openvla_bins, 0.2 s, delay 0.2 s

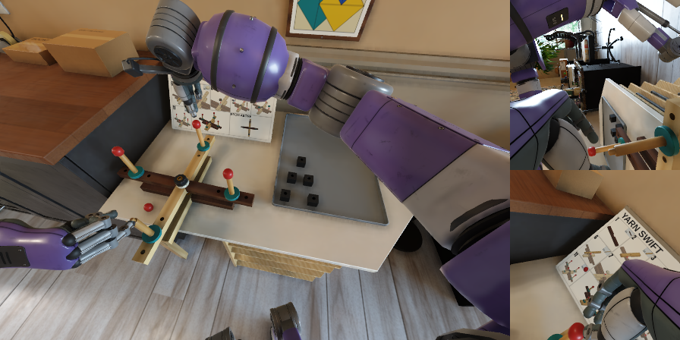R -171 -163 491, 0 61 79, -32 -75 58, 6, tips 15 37 124, 24 58 125, 6 57 125, -10 40 66. L -253 94 332, 40 -26 88, -90 -31 31, 19, tips 15 -23 124, 15 -70 125, 7 -43 72, -10 -40 66. Base. Head -18 53. Camera 500, 0 -61 -79

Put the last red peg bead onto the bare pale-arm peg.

128 128 128 128 128 128 16 128 128 128 128 128 128 128 128 128 128 128 128 128 128 128 128 128 128 50 128 128 128 128 128 128 128 128 128 128 128 128 128 128 128 128 128
